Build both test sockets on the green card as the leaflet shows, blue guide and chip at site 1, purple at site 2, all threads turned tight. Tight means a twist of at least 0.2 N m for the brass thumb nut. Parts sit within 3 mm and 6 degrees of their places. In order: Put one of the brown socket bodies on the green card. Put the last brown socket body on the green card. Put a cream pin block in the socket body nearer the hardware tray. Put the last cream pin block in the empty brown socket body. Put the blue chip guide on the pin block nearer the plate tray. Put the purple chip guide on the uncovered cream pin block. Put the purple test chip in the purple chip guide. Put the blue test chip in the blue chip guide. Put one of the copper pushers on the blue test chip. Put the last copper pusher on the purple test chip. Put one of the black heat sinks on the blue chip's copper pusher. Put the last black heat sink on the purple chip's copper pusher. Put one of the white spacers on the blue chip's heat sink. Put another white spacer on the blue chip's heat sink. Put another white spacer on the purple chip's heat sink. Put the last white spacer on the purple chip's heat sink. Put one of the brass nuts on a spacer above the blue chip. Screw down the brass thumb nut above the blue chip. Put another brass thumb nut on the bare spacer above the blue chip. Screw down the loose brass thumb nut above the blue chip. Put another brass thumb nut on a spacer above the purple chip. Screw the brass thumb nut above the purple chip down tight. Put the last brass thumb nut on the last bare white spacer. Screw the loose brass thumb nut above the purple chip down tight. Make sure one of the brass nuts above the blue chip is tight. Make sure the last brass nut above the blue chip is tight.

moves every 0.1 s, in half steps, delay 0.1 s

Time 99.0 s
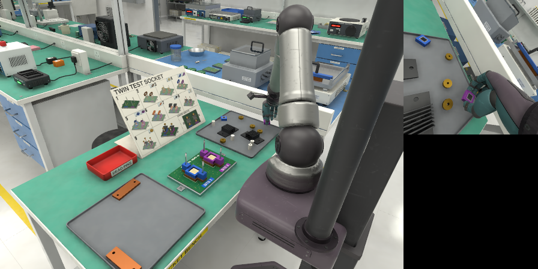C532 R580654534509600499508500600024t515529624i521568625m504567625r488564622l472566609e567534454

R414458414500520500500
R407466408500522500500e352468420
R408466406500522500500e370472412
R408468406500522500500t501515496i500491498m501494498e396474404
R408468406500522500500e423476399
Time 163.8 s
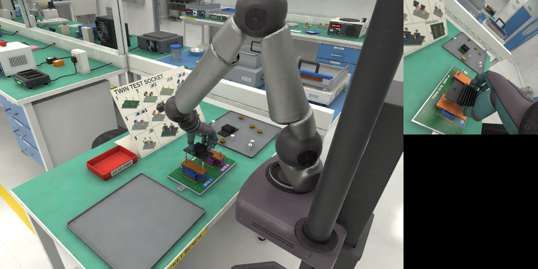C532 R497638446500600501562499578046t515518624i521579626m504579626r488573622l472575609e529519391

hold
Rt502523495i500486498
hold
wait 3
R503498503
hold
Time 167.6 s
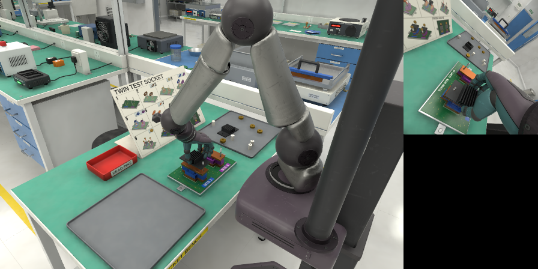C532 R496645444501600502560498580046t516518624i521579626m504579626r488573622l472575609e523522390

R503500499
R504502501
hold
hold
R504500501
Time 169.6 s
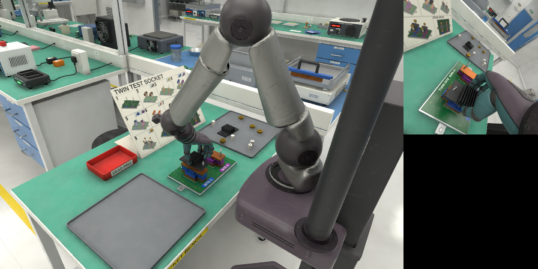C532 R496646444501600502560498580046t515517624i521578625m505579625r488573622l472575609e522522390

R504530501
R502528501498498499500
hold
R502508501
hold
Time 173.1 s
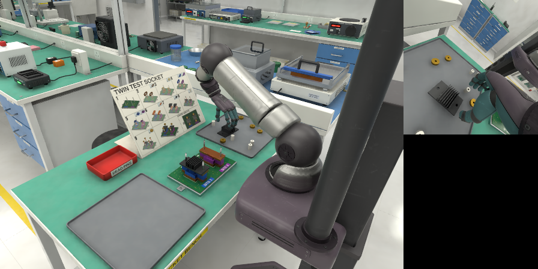C532 R531652522500600500580500440067t515506625i521588625m504587625r488587622l473590609e513561455

R521520537502522501500
hold
R503502503500504500500
hold
hold
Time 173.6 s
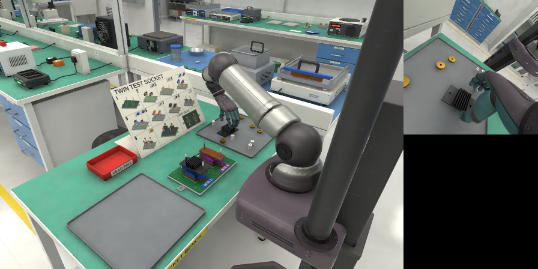C532 R534656529500600500571500430067t515506625i521588625m504587625r488587622l473590609e519571465

hold
R500512500
R500526500
R498538499
R499540497
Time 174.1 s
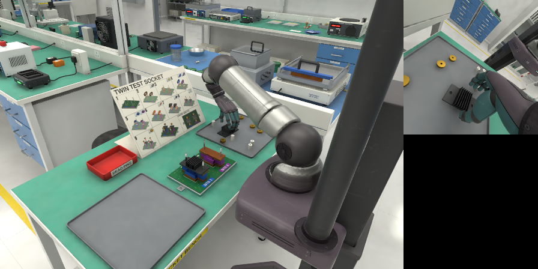C532 R534658529500600500571500430067t515506625i521588625m504587625r488587622l473590609e519572465

R501534498
R501526498
R501516498
hold
hold
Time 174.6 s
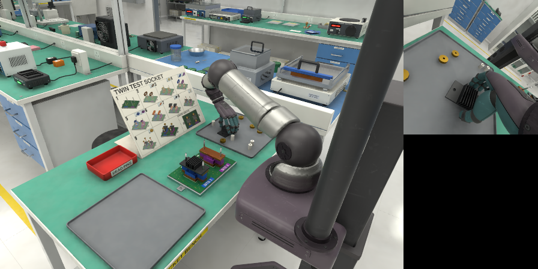C532 R534664529500600500571500430067t515506625i521588625m504587625r488587622l473590609e519576466

hold
hold
hold
R501498496
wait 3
Rt500506500i500494500m500494500r500494500l500496500
Rt500512500i500488500m500488500r500488500l500489500
R501498498i500488500m500488500r500488500l500489500
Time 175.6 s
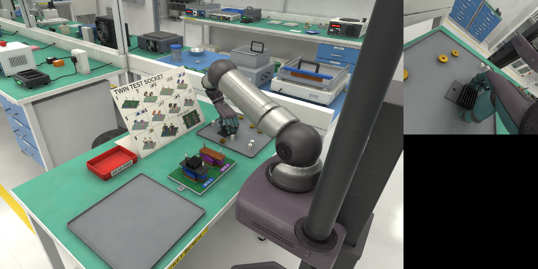C532 R534664529500600500571500430064t515507625i521587625m504586625r488586622l473588609e519576466

Rt500510500i500495500m499495500r500495500l500491500
Rt500499500i501500500m499500500r500496500
Rt500513498i500494499m500497499
Rt502526494i500486498m500492498
Rt503535490i499481496m501489497
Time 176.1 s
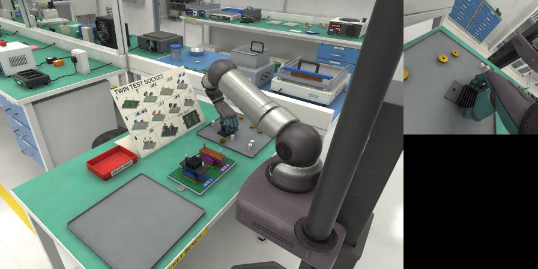C532 R534664529500600500571500430049t515514625i521578625m504578626r488574622l473575610e519576466

hold
Ri499478496m500486497r500497500l500497500
Rt502530492i500479496
Rt501528493i500480496m500487497
Rt501526494i500483497m501488497
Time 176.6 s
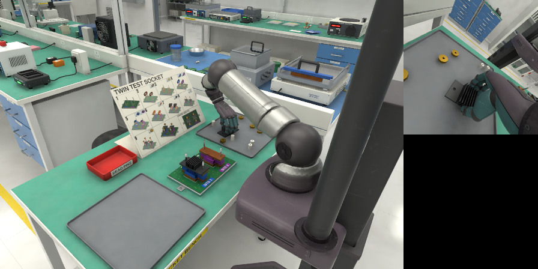C532 R534664529500600500571500430045t516518624i521578626m504578626r488571622l473573610e519576466

Rt501523495i499485497m501489497
Rt500520496i499486498m500490498
R501488498t500518496i499487498m500491498
R501468498t500518497
R498440493502490501500t501519496
R496414486502476501500t501522496i500486498m500491498
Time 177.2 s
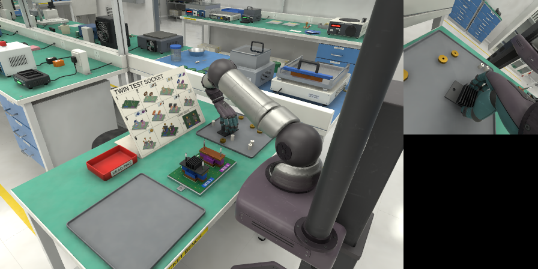C532 R534663529500600500571500430046t515516624i520577625m504578626r488570622l473572610e519575466

R487406464502454501500t501524495
R479416433500436500500m500490498e459382401
R470432405499422497500e458372373
R465442388499416497500
R463448383499414497500
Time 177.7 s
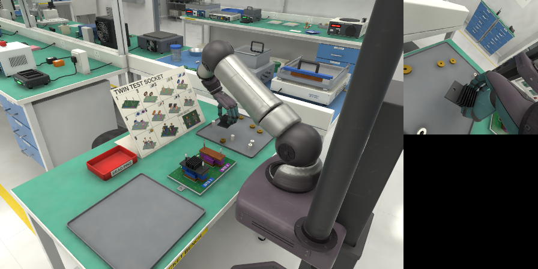C532 R531647520499600500590501455046t515516624i521577626m504577626r488570622l473572610e513556451

R462450380500414500500
R462454380500414500500
R462460378500412500500
R462472378499412497500t501522496m501491498
R460488378499414497500
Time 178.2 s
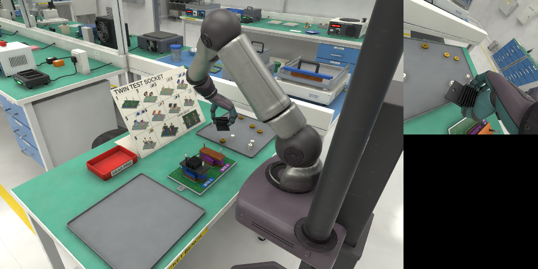C532 R523637496499600500599500515046t515516624i521577626m504577626r488570622l473572610e514532421

R462502380498418499500
R463512387498422499500
R471514403500432500500
R476514424500446500500
R485510448500464500500
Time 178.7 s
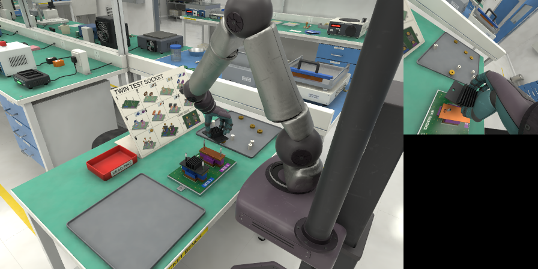C532 R515637473501600500574500567046t515516624i521577626m504577626r488570622l473572610e526520400

R493504472
R498500489499492502500
hold
R503498499
hold
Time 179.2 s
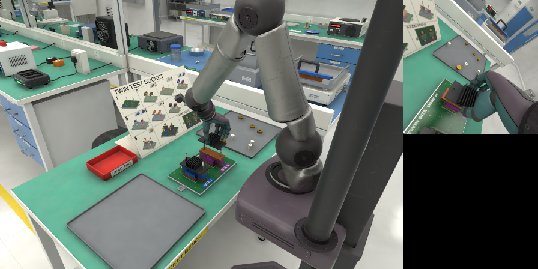C532 R513639466500600500562500578046t515516624i521577626m504577626r488570622l473572610e530518397

R504500499
R506502500503498499500
R506506500504496499500
R506510500
R504512501
R504512501
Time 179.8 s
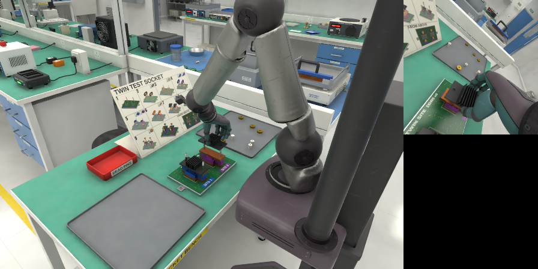C532 R513639466500600502561498579046t515516624i521577626m504577626r488570622l473572610e529519396

R504510501
R502510501
R502510501
R502512501
R503512499
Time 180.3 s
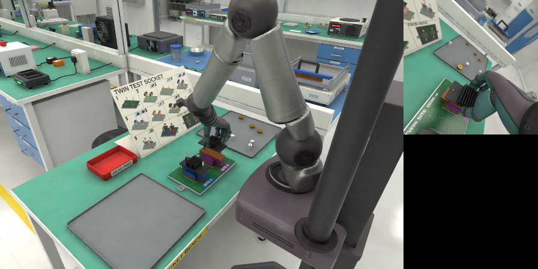C532 R513642466500600502561498580046t515516624i521577626m504577626r488570622l473572610e526520396

R503512499
R503510499
R504508499
hold
R504502501
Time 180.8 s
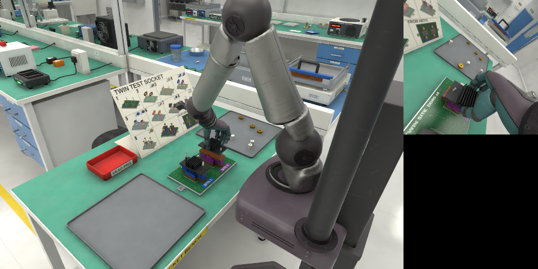C532 R513645466500600502561498579046t515516624i521577626m504577626r488570622l473572610e523522397

hold
R500500500
hold
R501500498
hold
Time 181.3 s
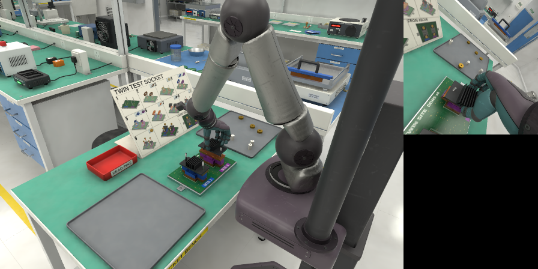C532 R513645466500600502561498579046t515516624i521577626m504577626r488570622l473572610e523522397

hold
R504500501
R504502501
R504512501
R504522501498500499500
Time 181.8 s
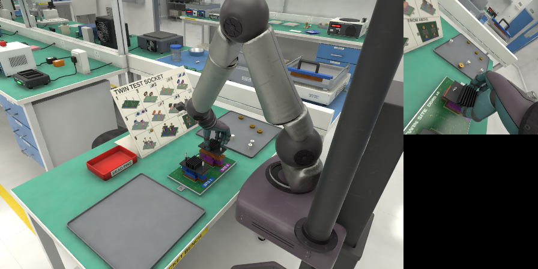C532 R513646466500600502561498579046t515516624i521577626m504577626r488570622l473572610e522522397

R503528499
R502526501497500501500e478514515
R502518501
hold
hold
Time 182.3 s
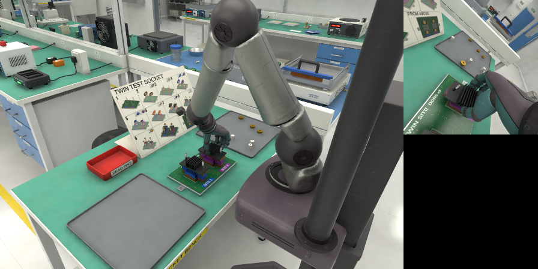C532 R513651466500600501561499579046t515516624i521577626m504577626r488570622l473572610e517525399

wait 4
R504500501
hold
hold
Rt502522496
hold
hold
Rt501511499i500493499m500495499
R502498501t499500500i500499500m500500501
Rt500498500i500502500m500502500r500502500l500502500
R502492501t500496500i500504500m500504500r500505500l500505500
R503472499t500493500i500508500m500508499r500512500l500511500
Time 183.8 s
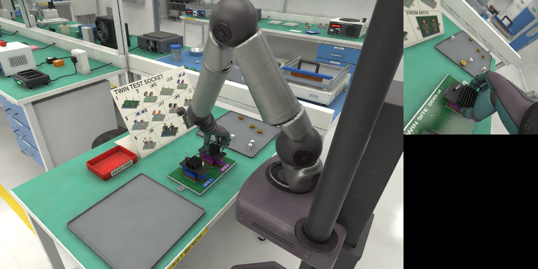C532 R514651466500600501561499580049t515514625i521578626m504578626r488571622l473573610e517525399

R503448499t500494500m500506500r500512500l500510500
R504426499t500498500i500503500m500503500r500509500
R504420499l500505499
R502440501
R502466501
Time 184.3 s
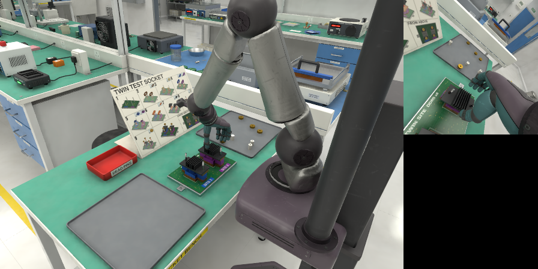C532 R514641466500600501561500580062t515508625i521585626m504585626r488584622l473585610e528519397

hold
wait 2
Rm500499499
Rt500498500i500503500m500501499r500499500
Rt500492501i501510501m500507501r500484495l501492501
Rt500484500i502516500m501515501r501462477l503473496
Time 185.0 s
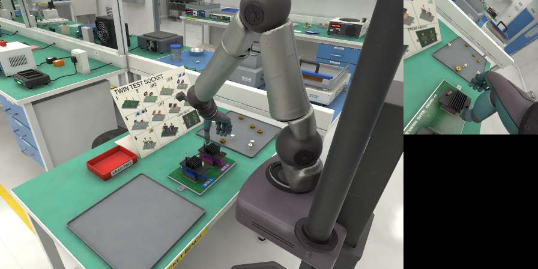C532 R514637466500600501561500580061t515508625i521585626m504584625r488585622l472587609e532517397

Rt500482498i502514499m502518500r502459458l507452473
Ri502510498m502515499r502474455l505462457
Ri501506498m501508499r501493470l502482459
Rr501499486l500499479
Rr500500495l501500494
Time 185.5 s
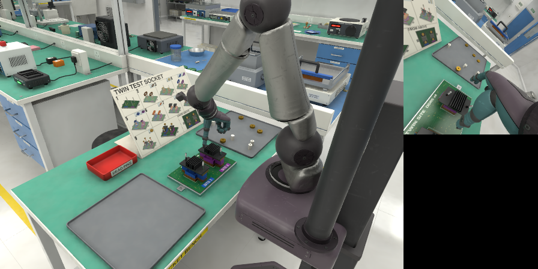C532 R514637466500600501561499580096t515489623i524605625m506606626r490540572l478538569e532517397

Rl501500498
Rr500500498l501500498
hold
Rl500500498
R504500501500502500500t500506502i500495502m500497500l500501498
R518492510500510500500t500517502i500483502m500488500
R537486522500520500500t500516501i500485501
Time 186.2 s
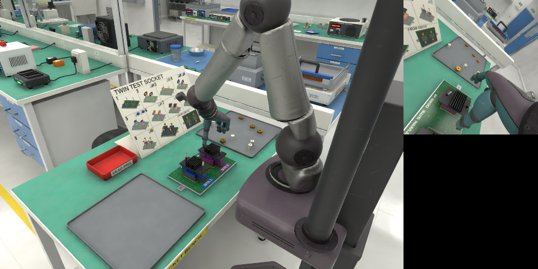C532 R514637466500600501561500579096t515489623i524605624m506606625r490540566l479539560e532517397

R561486537500530500500m500489500
R580496550500538500500t500507499i500492499m500488500
R591508555500544500500t500513500i500489500m500488500
R592520558500546500500t500514500i500488500m500488500
R590530557500546500500t500512500i500488500m500488500
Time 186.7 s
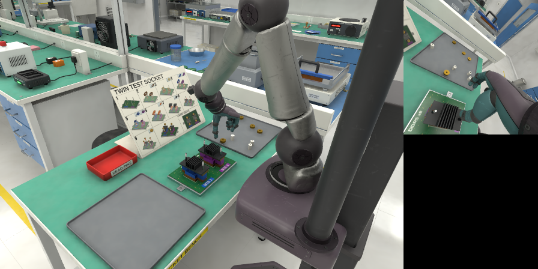C532 R525636474500600500576500565060t515510624i524584625m506586626r490540566l479539560e531518401

R587542554500546500500t500509500i500489500m500488500
R584552551500546500500t500502500i500495500m500495500
R580560550500544500500t500502500i500496500m500495500
R577562546500544500500m500498500
R574560543500542500500t500507498i500495499m500495498r500501499l500500499e473554594
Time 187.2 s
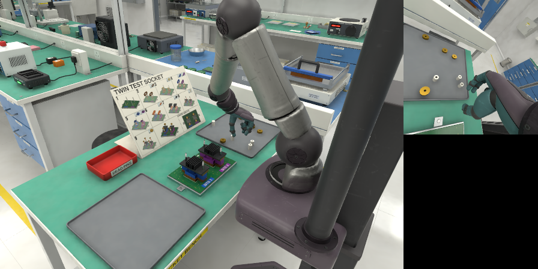C532 R542644485500600500593500537035t515522625i524571625m506572626r490540566l479539560e520525415

R563552537500536500500t500502500i500499500m500498500r500501500l500499500
R553542531500530500500i500501500
R533528520500520500500m500501501r500500501l500500501
hold
R508504503
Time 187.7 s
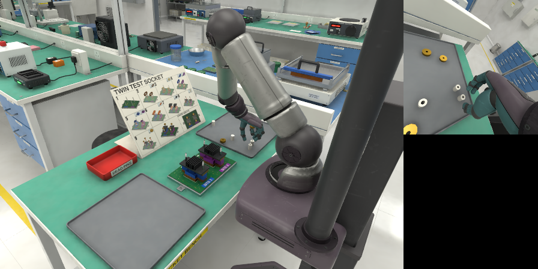C532 R554655492500600499599500513030t515524624i524569625m506569625r490541566l479539560e516535431

hold
hold
hold
R501514498
R501528498
R499538497502500501500
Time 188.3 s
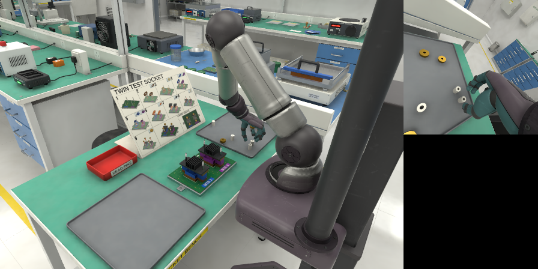C532 R555656493500600500599500512030t515524625i524569625m506570626r490541566l479539560e516536432

R501540498
R501534496
R501526496
R501516498
hold
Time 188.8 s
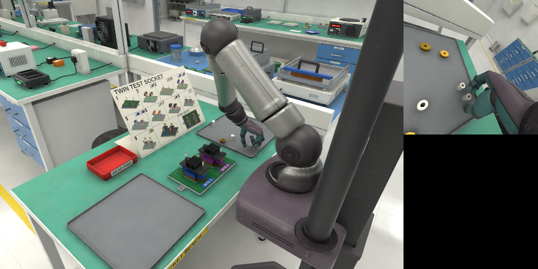C532 R555663493500600500599500512030t515524625i524569625m506570626r490541566l479539560e512541436

hold
hold
hold
Rt500512500i500488500m500488500
hold
Rt500505499i500498499m500498499l500500499
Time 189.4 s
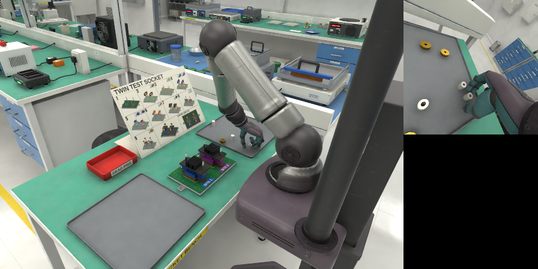C532 R555664493500600500599500512026t515526625i524567626m506567626r490541566l479539560e512542436

Rt501515495i499494497m500493496r500500498l500500498
Rt502518494i499492497m500492496r500500497l501500497
Rt503523492i498488497m499487496
Rt504528487i497485495m499486494r500500497l501501497
Rt503525489i497486495m499487494r500500497
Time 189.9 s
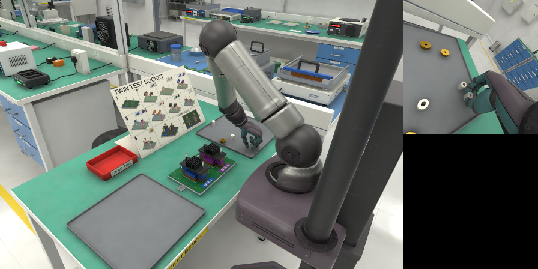C532 R555664493500600500599500512006t515538623i524560625m506559624r490540564l479539557e512542436

Rt503521491i498487495m500489495l500500498
Rt502518493i498489497m500491496r500500497l500500498
Rt502515494i498491497m500492496l500500498
Rt501513495i498492497m500493497r500500497l500501498
R503496499t501510497i499494498m500495498r500501497l500501498
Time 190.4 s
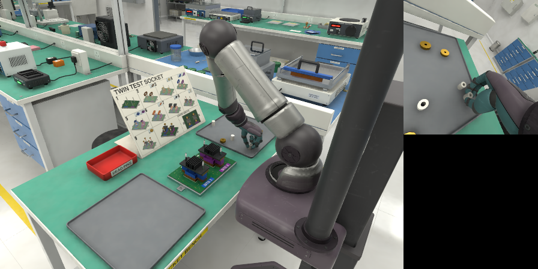C532 R555664493500600500599500512006t515538623i524559625m506558625r490540560l479540554e512542436

R503480499t501509497l500501498
R501456498500498500500t501509497i499495498m500496498
R496428494500492500500t501509497r499501499l500501499
R488408485500486500500t501508497
R470404466500478500500t501509497r499501499e543424414
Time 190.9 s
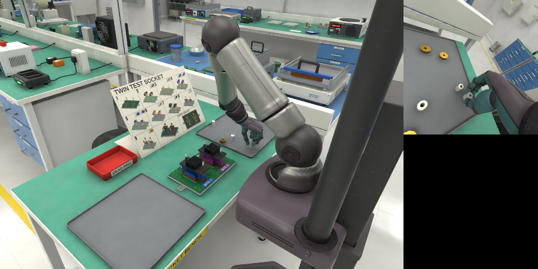C532 R555659492500600500599500513007t515537624i524559625m506559625r490541557l478541551e514538433

R451412447501472498500e547426398
R435422431501468498500t502512496i499494498m499494498r500501500e549432390
R426430421501466498500t502513496
R422442415501464498500i498493498r500501500
R419456412501464498500
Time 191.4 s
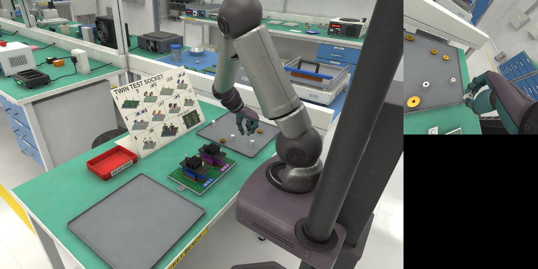C532 R545641482501600501595499532006t515537624i524559625m506558625r490543556l478542551e524523412

R416476409501464498500t502511496
R414490406501466498500t501510497i499493498m500495498
R413502405501466498500t501509497i499494498
R413508405501466498500m500496498
R413512405501464498500t501508497i499495498
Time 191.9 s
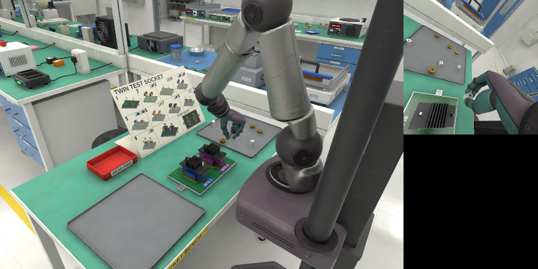C532 R527635464502600503584497554007t515537624i524559625m506558625r490543556l478542551e533517397

R414512406500464500500
R419512410500466500500m501497498
R427510419500470500500t501510497m500496498
R440508434500476500500t501512496i499494498
R454506450500482500500t501513496i499493498m500494498
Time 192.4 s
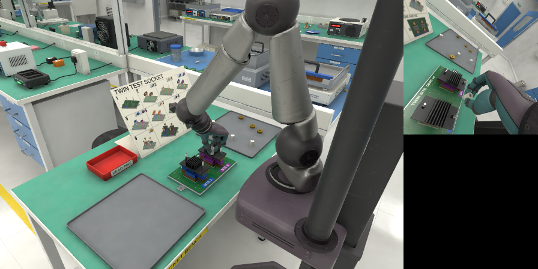C532 R510638445503600504568495573007t515537624i524559625m506558625r490543556l478542551e534517389

R473502469498488499500
Rt502512496
Rt502511496
Rt502510497i498494498m500495498
R502500501t501509497
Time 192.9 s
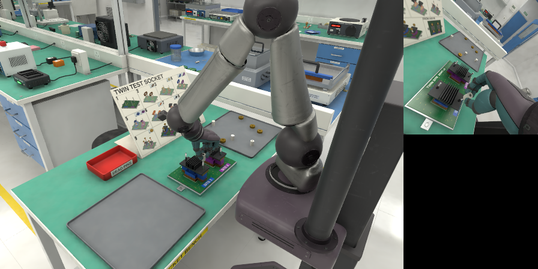C532 R503638438503600504562495579006t515537624i524559625m506558625r490543556l478542551e533517387

Rt501508497i499495498m500496498
R502502501
R502504501
R502508501t501510497
R502510501502500501500t502512496i498494498m499495498
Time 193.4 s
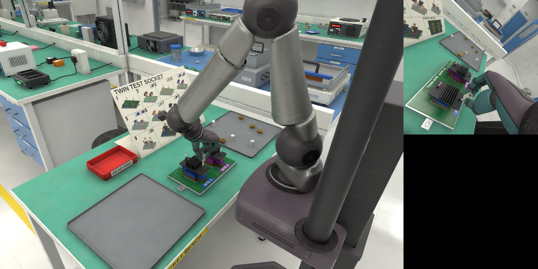C532 R503639438503600504562495579007t515537624i524559625m507558625r490543556l478542551e532518387

R504512501
R504512499t502512496
R504512501i499493498
R502512501
R502512501
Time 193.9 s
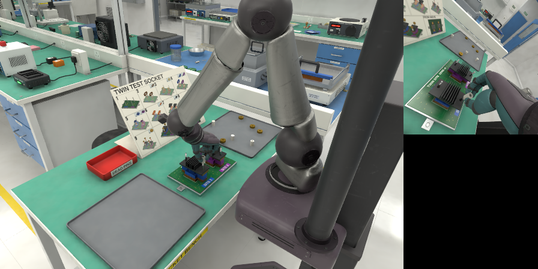C532 R503642438503600505562495579006t515537624i523559625m506558625r490543556l478542551e529519386

R502512501
R502512501
R504514501
Rt501511497
R506508500
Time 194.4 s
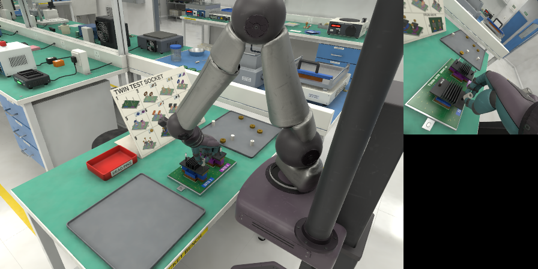C532 R503644438503600505562495579006t515537624i524559625m506558625r490543556l478542551e526520385

hold
R502502501t501510497i499494498m500496498
Rt501509497
R498500499t501508497i499495498m500497498
R500500500t501507498m500497499
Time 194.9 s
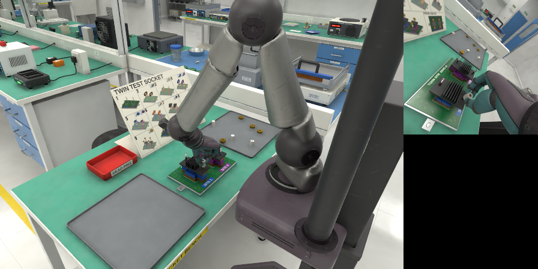C532 R503645438503600505562495579007t515537624i524559625m506558625r490543556l478542551e526521385

R502502501
R504504501t501509497
R504508499i499494498m500495498
R504512499m500496498
R504514501
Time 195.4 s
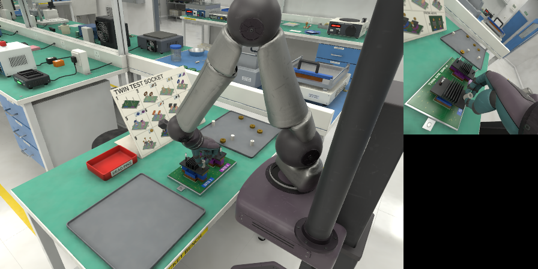C532 R503646438503600505562495579007t515537624i524559625m506559625r490543556l478542551e525521385

R502514501
R502514501
R502512501
hold
hold
